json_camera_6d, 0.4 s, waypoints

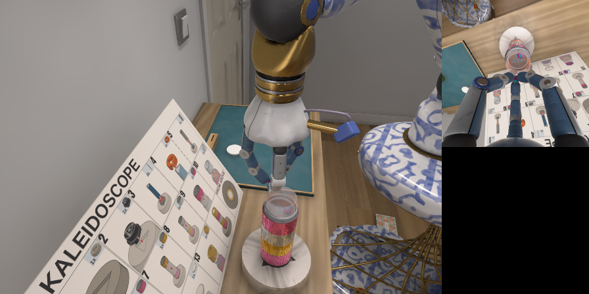R 81 50 450, 5 80 60, -86 34 -38, 8, tips 0 -12 146, 11 6 146, -10 6 146. Base. Camera 1364, -5 -79 -61
{"arm": {"position": [0.081, 0.050, 0.450], "rotation": [0.505, 0.502, -0.702, -0.862, 0.340, -0.377], "gripper": 0.008, "thumb": [0.000, -0.012, 0.146], "index": [0.011, 0.006, 0.146], "middle": [-0.010, 0.006, 0.146]}, "base": [0.000, 0.000, 0.000]}

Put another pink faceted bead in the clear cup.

{"arm": {"position": [0.100, 0.059, 0.454], "rotation": [0.505, 0.502, -0.702, -0.861, 0.340, -0.377], "gripper": 0.000, "thumb": [0.000, -0.004, 0.143], "index": [0.002, -0.001, 0.141], "middle": [-0.001, 0.001, 0.141]}, "base": [0.000, 0.000, 0.000]}
